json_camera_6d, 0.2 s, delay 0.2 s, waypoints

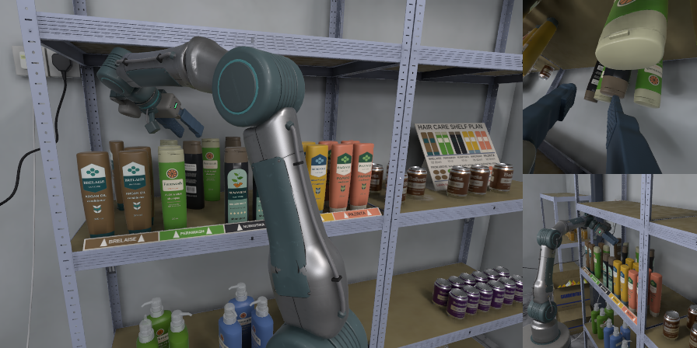R -235 -125 845, 28 39 88, -94 -7 33, 53. Base. Camera 1333, 1 -98 -22
{"arm": {"position": [-0.235, -0.125, 0.845], "rotation": [-0.186, 0.918, -0.350, -0.942, -0.066, 0.329], "gripper": 0.053}, "base": [0.000, 0.000, 0.000]}

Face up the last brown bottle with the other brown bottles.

{"arm": {"position": [-0.339, -0.124, 0.836], "rotation": [0.062, 0.924, -0.378, -0.994, 0.022, -0.108], "gripper": 0.053}, "base": [0.000, 0.000, 0.000]}
